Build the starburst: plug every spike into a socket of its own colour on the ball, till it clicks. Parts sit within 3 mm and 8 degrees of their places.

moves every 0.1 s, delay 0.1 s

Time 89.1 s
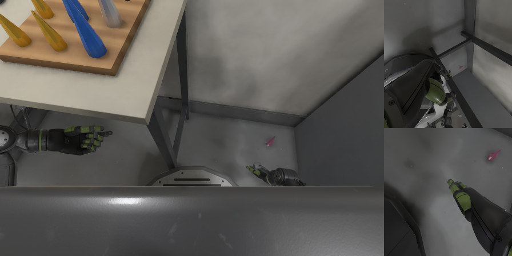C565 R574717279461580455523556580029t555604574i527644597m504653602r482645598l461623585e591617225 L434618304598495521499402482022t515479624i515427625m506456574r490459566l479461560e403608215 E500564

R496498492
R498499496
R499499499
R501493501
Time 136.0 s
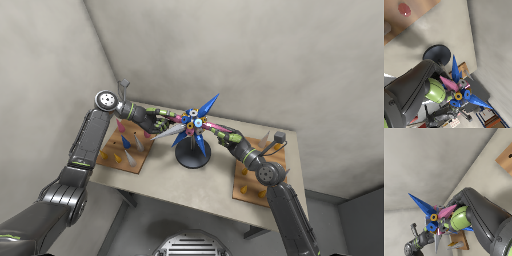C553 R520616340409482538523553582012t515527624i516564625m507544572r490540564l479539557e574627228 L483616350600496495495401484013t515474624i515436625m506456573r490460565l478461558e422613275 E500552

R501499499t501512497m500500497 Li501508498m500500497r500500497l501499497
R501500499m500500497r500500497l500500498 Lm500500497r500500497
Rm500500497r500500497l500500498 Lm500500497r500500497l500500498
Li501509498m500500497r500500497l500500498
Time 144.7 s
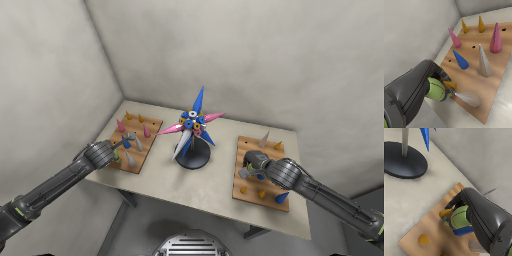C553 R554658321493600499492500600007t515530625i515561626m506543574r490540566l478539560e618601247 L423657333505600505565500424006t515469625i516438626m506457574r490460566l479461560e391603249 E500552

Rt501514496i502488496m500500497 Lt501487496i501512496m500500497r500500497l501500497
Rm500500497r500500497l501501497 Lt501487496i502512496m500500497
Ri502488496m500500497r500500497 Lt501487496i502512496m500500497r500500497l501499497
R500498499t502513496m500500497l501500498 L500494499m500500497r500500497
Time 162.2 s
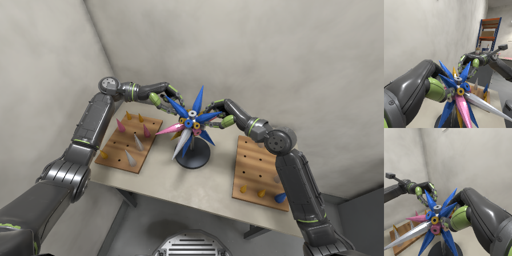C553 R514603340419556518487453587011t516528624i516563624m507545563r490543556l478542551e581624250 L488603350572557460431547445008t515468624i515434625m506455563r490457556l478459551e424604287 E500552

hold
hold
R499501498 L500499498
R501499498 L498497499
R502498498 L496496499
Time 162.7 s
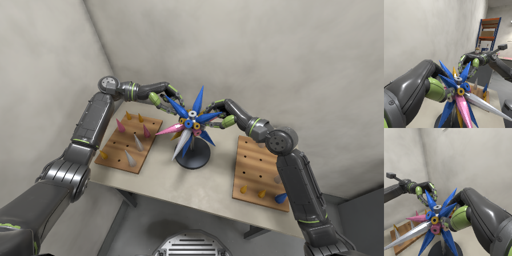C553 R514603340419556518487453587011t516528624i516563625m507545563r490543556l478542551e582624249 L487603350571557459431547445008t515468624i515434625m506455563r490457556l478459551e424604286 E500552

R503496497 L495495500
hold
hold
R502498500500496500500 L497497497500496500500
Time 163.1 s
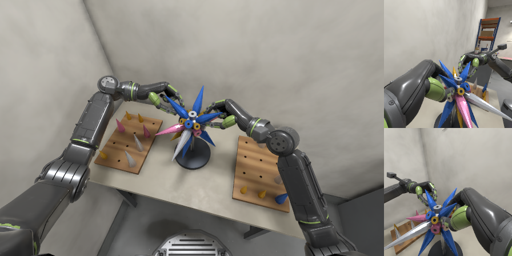C553 R514603339419556518487454588011t515529624i515564625m507545563r490543556l478542551e582624248 L487602349571557459431547445008t515468624i515434625m506455563r490457556l478459551e424604286 E500552

R501499503500492500500t504532487i506468486 L497499494500491500500t504469486i506531486m500499499
R502500506500488500500 L497499491500487500500t504470487i505531487
R503500509501485500500t502533487i505470487 L497499488500485500500t505472488
R503499510501484499500i505472488 L497499487500484500500t507474489
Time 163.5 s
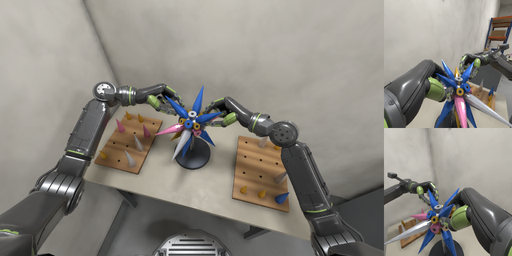C553 R514603341417556503472453584012t519525625i516560624m507545563r490543556l478542551e588620257 L487603348577557472442546433007t512465623i516431626m506454562r490457556l478459551e419610277 E500552

R503499511500484499500t499535486i504475488 L498498486500484500500
R503499512500484500500 L500498486500484500500t506476490
R502499512500484500500 L501498486500484499500
R501499511501483500500 L501498486500484499500
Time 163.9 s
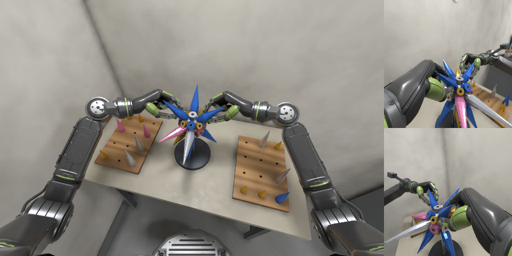C553 R515603344419556483452454575013t520524625i519559624m507545563r490543556l478542551e587615269 L486603344581558492460546421007t514465623i517431626m506454562r490457556l478459551e415615263 E500552

R500498511501483500500t498535486i502477489 L502498486500484500500
R499498512501484500500 L503498487501484500500
R498499512501484500500 L504498487501484500500
R497499511501484499500 L504498486500484499500t506477490i503533486
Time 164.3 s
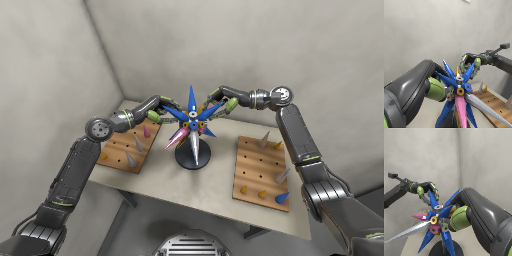C553 R515603347425556465437453562013t519524625i516559624m507545563r490543556l478542551e584610280 L487603341581558511478547414007t514464623i517430626m506454562r490457556l478459551e414619255 E500552

R496499510500484499500 L505497487500485499500
R496499509500486500500 L505497488500487500500
R497499507501489500500 L504497490500489500500
R498499504501494500500t498536486i504478490 L503497493500494499500t507477491i503533487
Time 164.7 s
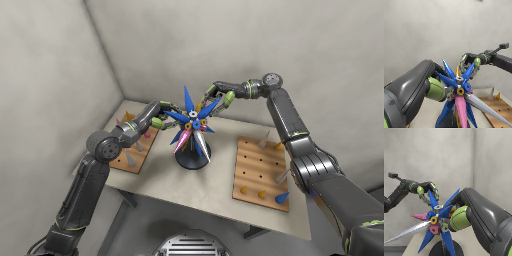C553 R514603350435556449424454546013t519524625i516559624m507545563r490543556l478542551e577601292 L489603338576558528498546411007t514464623i517430626m506454562r490457556l478459551e422625244 E500552

L502497495
hold
R499498501 Lt507477490i503534486
hold
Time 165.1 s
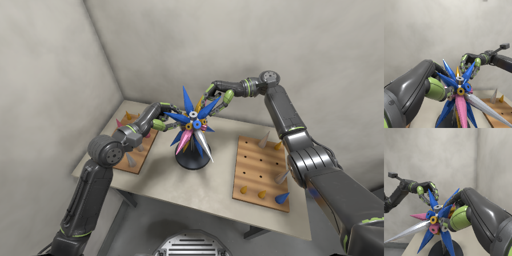C553 R514603351436556447423454544013t520524625i519559624m507545563r490543556l478542551e575598295 L489603338576558531501546411007t515465623i517431626m506454562r490457556l478459551e426626241 E500552

Rt496527491i500482492 L502497496501500500500t505482493i502527490
R500496501t498509498i499494498 L500497496t503494498i503509498
R502495502t500499500i500501500 L499496496t502501500i503499500
R505492503t500497500i501503500 L497494496t502503500i503497500
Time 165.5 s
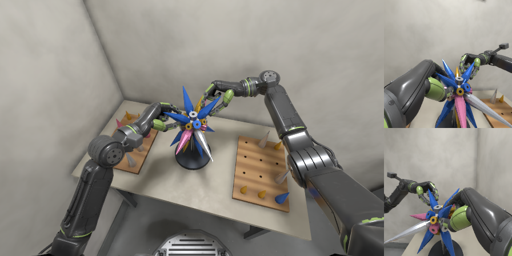C553 R514603351436556447423454544015t519522625i518560624m507545563r490543556l478542551e575598296 L489603337576558531501547412008t514465623i516429626m506454562r490457556l478459551e426626241 E500552

R509487503t500496499i501505500 L495492495t501505500i502497500
R516478503501501500500i501504500 L492490495
R521470501502502499500t499498500i500503501m500499502r500499502l500499501 L489487495i501500500
R517465489503504499500t498502500i498504501m500499506 L486485494t500505501i499503500m500501503r500501502l500501502
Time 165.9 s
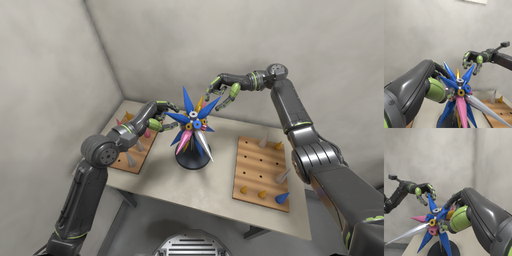C553 R519596353436557449423453544020t519519624i520564624m507545563r490543556l478542551e577595297 L486599336576557531501547412014t515469623i518426626m506454562r490457556l478459551e425626240 E500552

R509465475505506499500t497504500i497504501m500499508r500498506l501498505 L485483493t500506501i498503500m500501506r500503504l501503503
R508470464508507497500t497504500i497504500m500499507r500499504l500499504 L482486496499500502500r500502506l500502505
R514480454511506494500i498503500m499500505l500499503 L476495503496498505500i498501500m500500506r500501504
R521496451512503492500t499503500i499498500m499500504r500500505l500499504 L475508511493497508500t500504500i499498499m500500505l500500503
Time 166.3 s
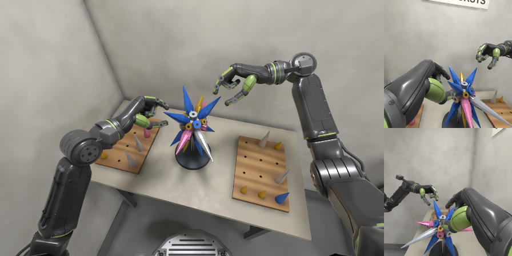C553 R525583339435566463425452545019t516522625i516569625m507543572r490541562l478540556e591600286 L477594335573561531501544410018t515475624i516429626m506456569r490459562l478461556e416622243 E500552

R527513454512498490500t500512497i500488497m500501501r500500503l501500502 L479519516492497510500m500501505r500500502
R531525459512495489500t500507499i500495499m500501501r500500503l501500503 L482524519492496511500r500500502l501500502
R532531462512494488500t499499500i499503500 L484526520492496511500r500500502
R533533463511494487500i499507502m500500501 L484527520492496510500m500500501r500500502l500500502
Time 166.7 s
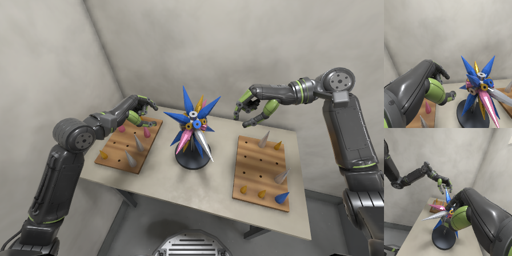C553 R539592321449582475416458533009t516529623i516564624m506544574r490541565l479539559e605603269 L468604343561575526500532405021t515478624i515427625m506457573r490459564l479461558e412619249 E500552

R533532463511494487500i499505501 L484527519491496510500r500500502
R532532462511494488500 L483526519492496511500
R532533462511494488500 L483526520492496511500
R532533463511494487500 L483526520492496511500
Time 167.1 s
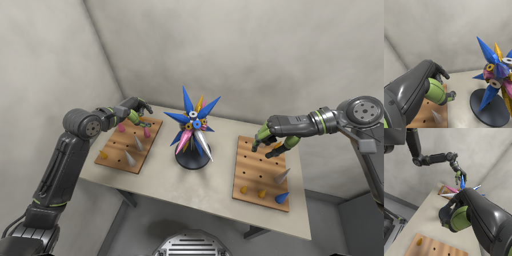C553 R554608306467593487407470519016t515525624i515569625m506544574r490541566l479539560e616602248 L460617352547586518502520402022t515478624i515427625m506456574r490459566l478461560e411616256 E500552

R531534464510495486500 L484526520492496511500
R526539471508498486500 L485526520492496511500
R517546484504501485500 L485525519492496510500
R507549498499505486500 L486523517493497509500
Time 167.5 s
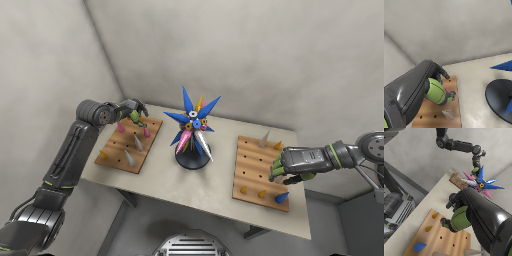C553 R566626295488599498402488513016t515525624i515569625m506544574r490541566l479539560e618600229 L452629360532594508505507400022t515478624i515427625m506456574r490459566l478461560e412614265 E500552

R497546510496507490500 L488519514495497508500
R493539513496506494500 L491514511496497506500
R495527507498504497500 L493510507497498504500
R498515501499502498500 L496505504
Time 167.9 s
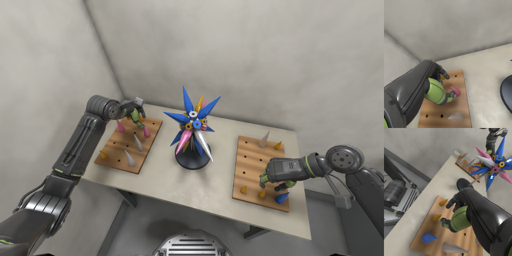C553 R566643298498600493402500522016t515525624i515569625m506544574r490541566l479539560e615604230 L447637365523597502509500400022t515478624i515427625m506456574r490459566l478461560e414612270 E500552

R499505499 L499501500500500501500
hold
hold
L499499500500500500500
hold
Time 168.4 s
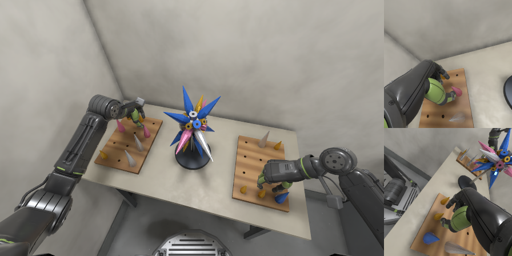C553 R566645299499600493403501523016t515525624i515569625m506544574r490541566l479539560e615605231 L447637366522597502509500400022t515478624i515427625m506456574r490459566l478461560e414612271 E500552

hold
R499499499
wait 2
R499503500 L500506499
R498509500 L500514499
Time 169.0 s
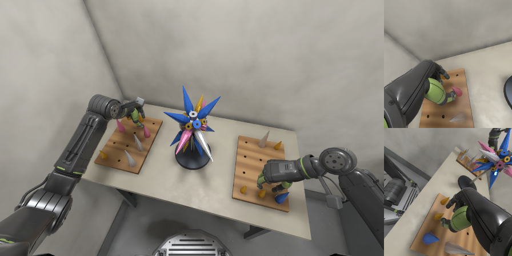C553 R565645299499600493403500523016t515525624i515569625m506544574r490541566l479539560e614605231 L447638366522597502509500400022t515478624i515427625m506456574r490459566l478461560e414612270 E500552

R498516499 L500523498
R498520499e491508497 L499529498
R499519499 L499531498
R499515499t500505500i500496500 L499527499t501496500i500503500
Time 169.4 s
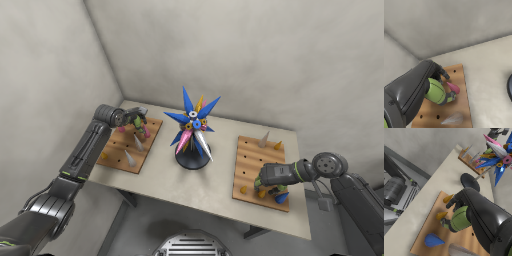C553 R565653299499600493403500523016t515525624i515569625m506544574r490541566l479539560e612607230 L447649366522597502509500400022t515478624i515427625m506456574r490459566l478461560e415614268 E500552

R499511499 L500520499
R500508499i500496500 L500512499i499503500
R500504499t500504500i500496500 L500505499t500497500i500503500
Ri500496500 Li500503500
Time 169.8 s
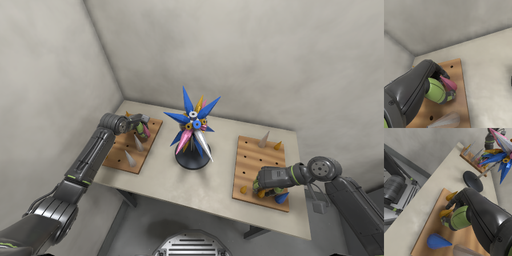C553 R565658299499600493403500523010t515529624i515565625m506544574r490541566l479539560e610609229 L447657365522597502509500400016t515475624i515430625m506456574r490459566l478461560e417615267 E500552

Rt500498500i500496500 Lt500497500i500504500
Rt500498500i500495500 Lt500497500
Rt501500500i500499500 Li500503500
Rt501506499i501496499m500500499l500500499 Lt500501500i500499500
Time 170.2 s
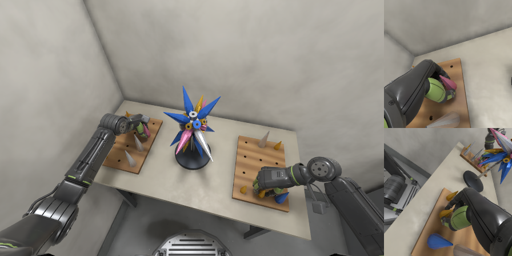C553 R565658299499600493403500523009t515528624i515560626m506544574r490541566l479539560e610609229 L447657365522597502509500400012t515472624i515433625m506456574r490459566l478461560e417615267 E500552

R500498500t501512497i501492497m500500497r500500497l500500497 L500497499t500497499i501505499m500500499r500500499l501500499
R500491500t501514496i502488496 L500490499t500491498i501509498m500500497r500500497l501499498
R499482500m500500497 L499480500499500499500t501488497i502512497l501499497
R496471503500503503500i502488496m500500497r500500497l501501498 L502470499497499494500i501511497m500500497r500500497
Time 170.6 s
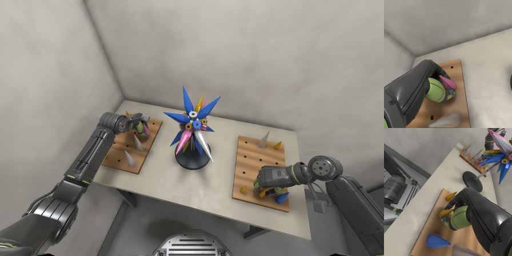C553 R565654299499600493403500523005t515531624i516560625m507544571r491540563l479539557e611608230 L447653365523597501509499400010t515471624i516435625m506456572r490459564l479461558e417615267 E500552

R492463507499506506500m500500497l501501498 L506465497494498488500t501489497i501511497m500500497r500500497l500500498
R486463513499510511500m500500497r500500497l501501498 L509470496490498482500m500500497l500500498
R481466520498515516500m500500497r499500497l500500498 L511478496487498478500m500500497r500500497l500500498
R478469523498517518500 L512482495486497477500m500500497l500499498
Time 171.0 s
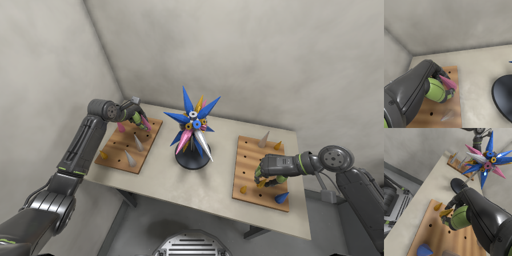C553 R560640304485599493407489534005t515531624i516560625m507544568r491541560l479540555e612608232 L451641364543590492510487401010t515471624i515435625m507456569r490459561l479460555e416613270 E500552

R477470522498517518500m500500497r500501497l500500498e481517506 L513483495487497477500m500500497r500500497l500499498
R477470521498517518500 L513484494487497476500
R477470521498517518500m500500497r500501498l500501498 L513484494487497476500m500500497r500499498l500499498
R477470522499517518500 L513484494487497477500
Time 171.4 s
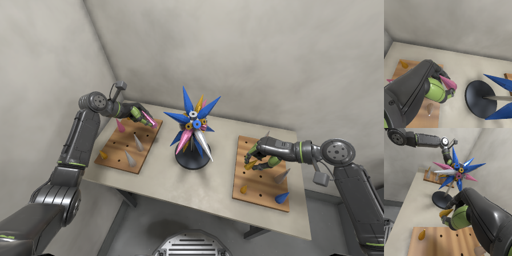C553 R547625315454589497428465560006t515531624i516560625m507544564r490541557l479540552e602616235 L459632361575562478504462408010t515471624i515435625m507456565r490459558l478459553e420612275 E500552

R478471522499517517500 L513485494486497477500
R477471521498517518500t500512497m500501499r500502499l500501499 L514486494486497476500m500499499r499499499l500499499
R476471520498517518500 L514486494487497477500
R476471520498517517500 L515486493487497477500
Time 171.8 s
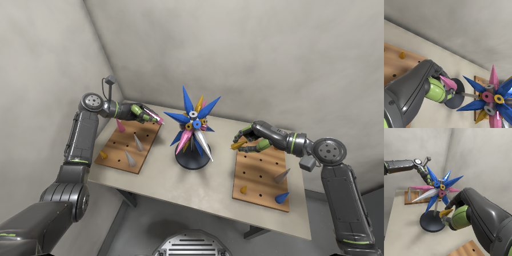C553 R536612325433573509458452577006t515531624i516560625m507545563r490543556l478542551e591622237 L466625359593526473491445417010t515471624i515435625m507456563r490458557l478458551e425613276 E500552

R477472520498517517500e461515506 L515485493487497477500
R479476518499515516500 L514487493488497479500
R480481515499513513500e472508504 L514488493490497482500e506506493
R483489511499509508500e488503503 L514492493493498487500e502505492
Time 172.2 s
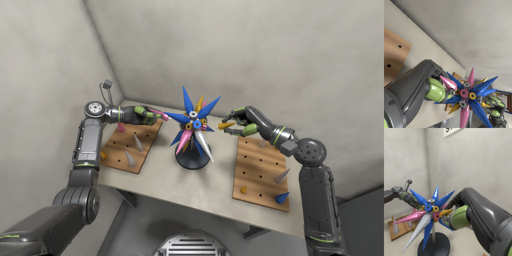C553 R527602333422558523486448584006t514531624i516560625m507545563r490543556l478542551e579626239 L472619357597493475477437426010t515471624i515435625m507455563r490458556l478458551e430615275 E500552

R488497506500504504500e493501502 L513495493496499493500e500504494
R494500503500502502500e495501501 L509497495
Re498501500
hold
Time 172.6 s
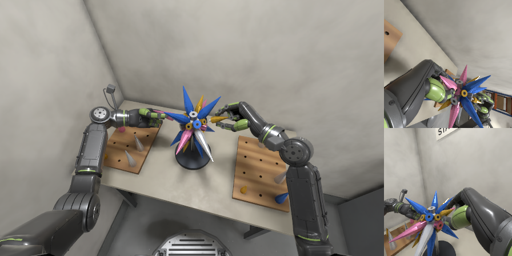C553 R522600336420553528494448585006t514531624i516560625m507545563r490543556l478542551e575628240 L476617355596483477472436429010t515471624i515435625m507455563r490458556l478458551e430617271 E500552

hold
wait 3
R501500498t502512497
hold
hold
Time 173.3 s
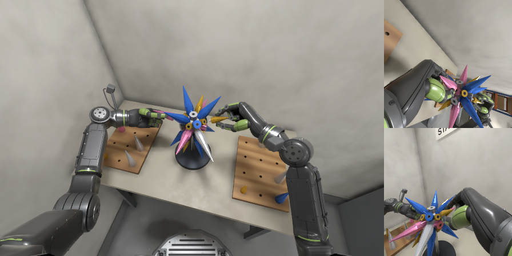C553 R523601336420554528494448585006t515531624i516560625m507545563r490543556l478542551e575628239 L476617355596483477472436429010t515471624i515435625m507455563r490458556l478458551e430617271 E500552

hold
R495502501501500501500 L505497496
R490505502e501500500 L510496494
R491505501e505499501 L510497494
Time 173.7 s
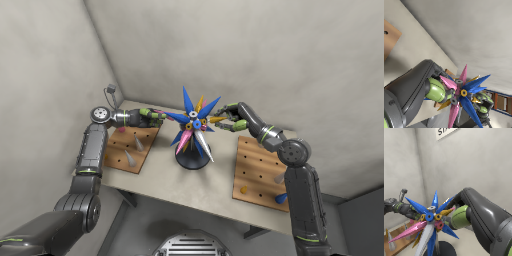C553 R520602337420553528495447585006t515531624i516560625m507545563r490543556l478542551e575628239 L479616354596483477472436429010t515471624i515435625m507455563r490458556l478458551e431618270 E500552

R494504501e505499502 L507498495e496501497
R495503502 L506498496e493499498
R495503502 L505499497e495499499
R495502501 L506499497
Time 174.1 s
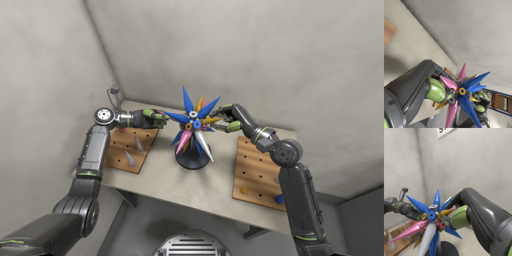C553 R518604338420553528495447585006t515531624i516560625m507545563r490543556l478542551e575627240 L481616353596483477472436429010t515471624i515435625m507455563r490458556l478458551e429618269 E500552

R495502501 L506499497
R497501500 L504499497
L501499498
hold
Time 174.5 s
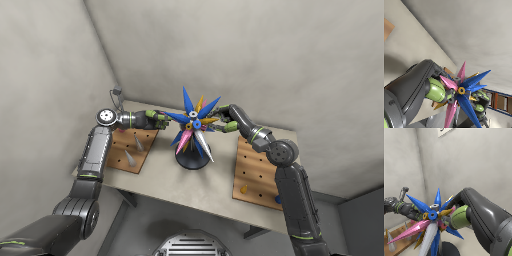C553 R517605338420553528495447585006t515531624i516560625m507545563r490543556l478542551e574628240 L483616352596483477472436429010t515471624i515435625m507455563r490458556l478458551e430619268 E500552

hold
R498501500t502520493i503481492m500500501r499500501l500500501 L503499498t501481494i503519494m500500501r500499500l501501500
R496503501t504529488i505473487 L506499497t502472489i505527489
R493504502t504530487i505473487e500500503 L508499495i505528489
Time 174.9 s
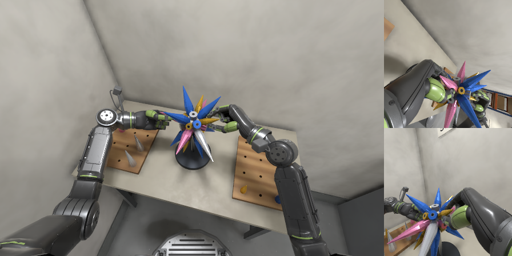C553 R516605339420552528495447585005t515532624i516559625m507545563r490543556l478542551e574628240 L483616352596483478472436429010t515470624i515435625m507455563r490457556l478458551e430619268 E500552

R491506503e502500504 L512499494t502472489i505528488
R489508504i505473487m500500499r500500499l501500499e501500504 L515499493m500500499r500500499
R486509504e499500504 L517499493t503472489e501502497
R486510504 L518499493
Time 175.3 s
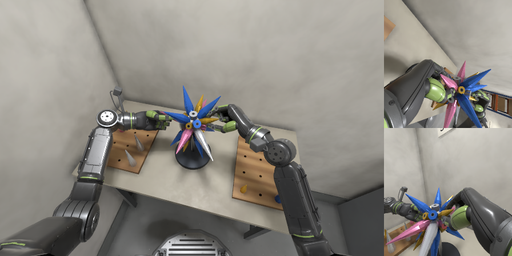C553 R516605340420552529495446584006t515530624i516558624m507545563r490543556l478542551e576627242 L484616352596484479474435428009t516469623i518435625m507455563r490457556l479459551e430620268 E500552

R487510504 L517498494
R492506502 L511498497
R497502499 L506498499
R497502499 L505498499
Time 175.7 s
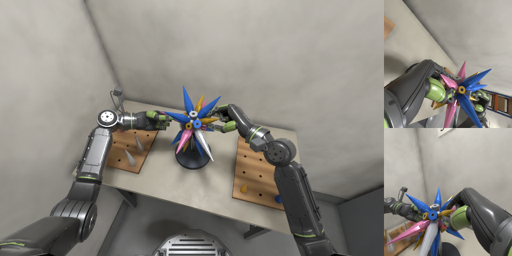C553 R516605339420552529495447584006t515530624i516558624m507545563r490543556l478542551e578627242 L484616352596483478473435429009t517469623i518435625m507455563r490457556l479459551e429619268 E500552

hold
hold
R499500499 L502498500
R502498498 L500498501
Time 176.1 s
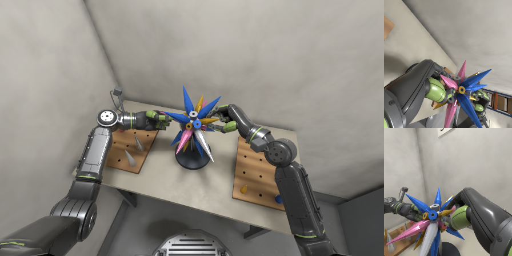C553 R516605339420552528495447585006t515530624i516558624m507545563r490543556l478542551e578627241 L484616352596483478472435429009t517469623i518435625m507455563r490457556l479459551e429619268 E500552

R503497497 L498498502
R504496497 L497498502
hold
hold
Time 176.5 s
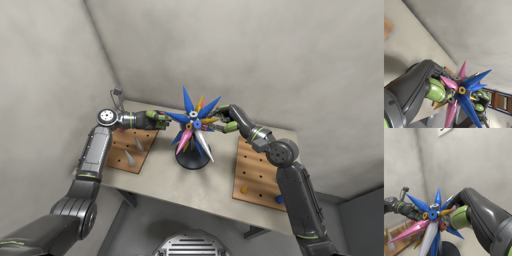C553 R517605338420553528495447585005t515532624i516559625m507545563r490543556l478542551e579626241 L484616351596483477471435429009t516470624i518436625m507455563r490457556l479459551e428618268 E500552

R502498501501496500500t503528488i506472486 L497498497501495500500
R502499505501491500500 L498498493501490500500
R503499509500486500500 L497498489500486500500
R504499512500483500500 L496499485500483500500
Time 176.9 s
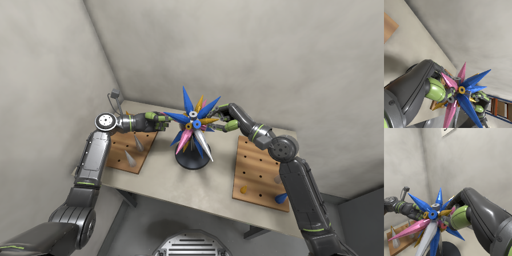C553 R516605340417552517484447583006t517530624i516557624m507545562r490543556l478542551e585623247 L483616350598484489481435426007t518466623i518432626m507455563r490457556l479459551e428622261 E500552

R504499514500482500500t501532487i505475488e511487535 L497499483500482500500t501477490i502532487l500499500
R502499514500482500500 L497499482500482500500
R501498514501482500500 L498500482500482500500e500508458
R500498513501482500500 L500500482500481499500e500505459
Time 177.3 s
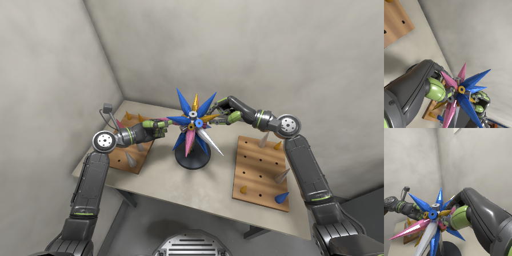C553 R517605344415552493462447576006t517530624i516557624m507545562r490543556l478542551e587618263 L482616345597484517502436424007t518466623i518432626m507455563r490457556l478458551e430627243 E500552

R499498513501482500500 L501500482500481499500e502503461
R498498513500481500500 L502499482500482500500e506502463
R497498513500482499500 L504499482500482500500e515502465
R496498513501482499500 L505499483500482499500e525502465
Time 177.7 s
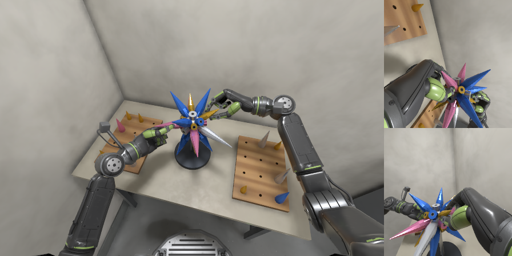C553 R516605348420552470442448563006t517529624i516557624m507545562r490543556l478542551e583611279 L483616339589484543524436427007t518466623i518432626m507455563r490457556l478458551e434628227 E500552

R496498511501484500500 L505499485500484499500e529500469
R497498508500488500500 L504499487500487500500e527499476
R498498505500493500500 L503499491500493500500e517499486
R499498502501498500500
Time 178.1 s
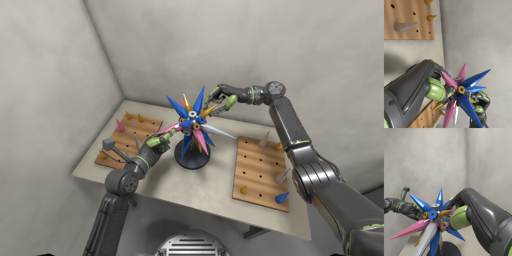C553 R515605351427552456432447551006t517530624i516557624m507545562r490543556l478542551e578604289 L484616336580484558536436432007t518466623i518432626m507455563r490457556l478458551e443628218 E500552

hold
R500498501 Lt500477491i503533486
L500499497t500483494i502526491
Rt500532487i505475487 L498499496t500494498i501509498
L496499495t501501500i501499500e488498498
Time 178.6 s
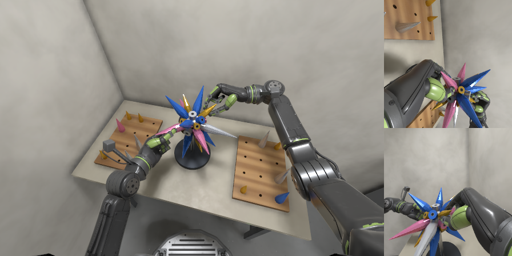C553 R515605351427552456432447550006t517530624i516557624m507545562r490543556l478542551e577603290 L484616336579483559537436433008t517467623i518432626m507455563r490457556l478458551e444628217 E500552

L491499494t500503500i500497500e478497498
L484499492t500505500i500497500e470496496
L472499488t500504500e461492491
L461497488499501502500t500506501i499501500m500501503r500501502l500501502e454487490
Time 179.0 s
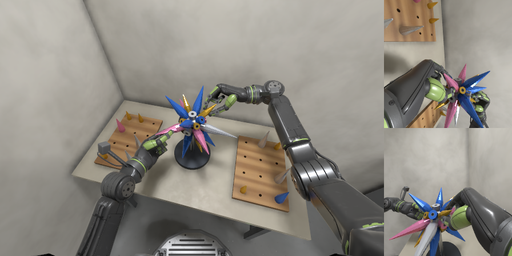C553 R515605352427552456432447550006t516530624i516557624m507545562r490543556l478542551e577603290 L479616333579483559536436433013t517470623i518428626m507455563r490457556l478458551e431626215 E500552

L458490503497503511500t499505501i498502499m500501507r500501504e450487512
L462482520495506520500t498505501m500501509r500503505l501502506e448487540
L468478532493507524500r500501506l500501503e451484560
L473477536492507526500t499501500i499500500m499500505r500501507l501502506
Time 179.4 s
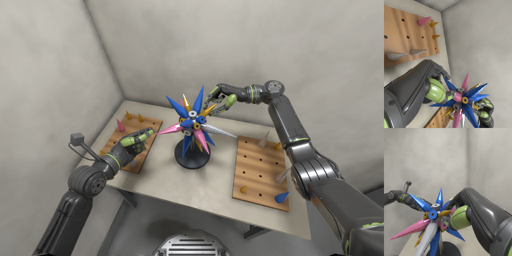C553 R515605352427552456432447550006t516530624i516557624m507545562r490543556l478542551e577603291 L464612335583499555543439434016t516475624i516430625m507457569r490459559l478459554e415622222 E500552

L476478537493507527500t500492499i500507499m499500502r500500504l501501503
L477481536493507526500t499499500i499501500m500500502r500500503l501501503
L479486535492507526500t501490498i501510498m500499500r500500499l500499500
L481492535492507527500t499504501i499498501m500499501r500500501l500500501
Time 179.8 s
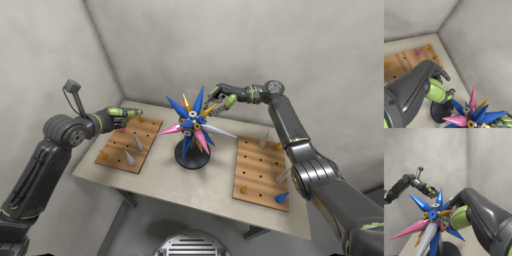C553 R515605351427552456432447550006t516530624i516557624m507545562r490543556l478542551e578603290 L451604352580543543560453435012t515472624i516433625m506457574r490460566l479461559e397606257 E500552

L483503534493507526500t500504501
L486514533493507526500i499495501m500500501r500500501
L491529532493507526500
L493541531493507526500
